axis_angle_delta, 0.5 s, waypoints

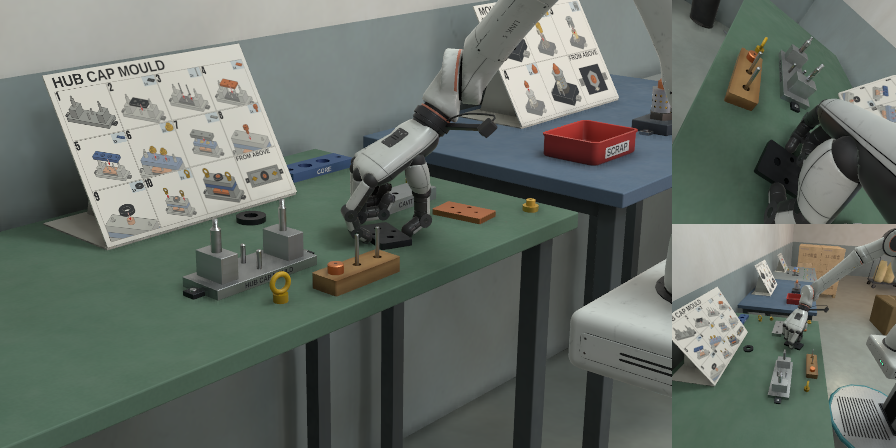R 619 18 4, 6 0 -100, 42 91 2, 33, tips 23 29 159, 22 104 161, 9 62 106, -14 57 94, -30 56 85. Base. Camera -476 1363 608, 63 -71 -32, -75 -67 -1

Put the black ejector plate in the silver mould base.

position: 0.0 -0.1 0.1; gripper: 1.1; thumb: 0.1 1.9 -0.5; index: 0.3 -2.0 -0.6; middle: 0.0 0.0 -0.7; ring: 0.0 0.0 -0.6; little: 0.1 0.1 -0.6
base: 0.0 0.0 0.0
